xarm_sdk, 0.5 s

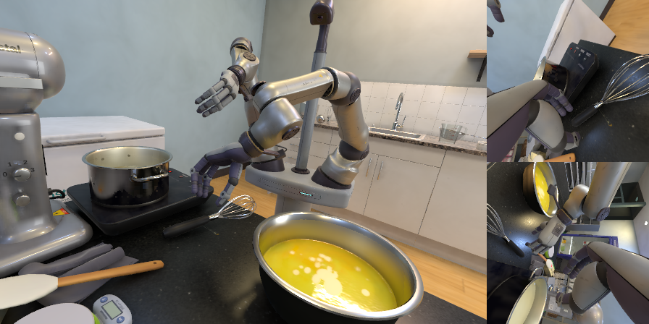R 532 -166 1102, 61 -50 -62, 67 74 5, 39, tips 16 24 137, 25 79 138, 5 79 138, -14 80 134. L 642 -45 910, 42 -10 -90, 17 98 -2, 43, tips 16 -22 137, 25 -81 138, 5 -82 138, -15 -82 134. Camera 1104 274 1171, -85 -44 -29, -48 87 9
right.set_servo_cartesian([531.9, -166.2, 1102.1, 175.1, 51.7, 134.2])
right.set_gripper_position(313)
right.move_thumb(16.2, 23.8, 136.8)
right.move_index(25.0, 79.3, 138.2)
right.move_middle(5.5, 79.2, 138.1)
right.move_ring(-14.4, 80.2, 134.1)
left.set_servo_cartesian([642.4, -44.9, 909.5, -178.5, 25.5, 170.6])
left.set_gripper_position(344)
left.move_thumb(16.0, -22.0, 136.7)
left.move_index(25.2, -80.9, 138.1)
left.move_middle(5.5, -81.6, 137.7)
left.move_ring(-14.6, -82.1, 133.6)

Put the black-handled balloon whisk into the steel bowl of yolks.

right.set_servo_cartesian([520.2, -197.0, 1161.2, 165.1, 53.9, 123.9])
right.set_gripper_position(312)
right.move_thumb(16.9, 23.8, 136.8)
right.move_index(24.9, 79.4, 138.2)
right.move_ring(-14.3, 80.3, 134.1)
left.set_servo_cartesian([642.8, -68.2, 870.2, -179.6, 24.8, 168.3])
left.set_gripper_position(343)
left.move_thumb(16.2, -22.5, 136.7)
left.move_index(25.0, -80.3, 138.0)
left.move_middle(5.5, -81.7, 137.6)
left.move_ring(-14.4, -81.4, 133.6)
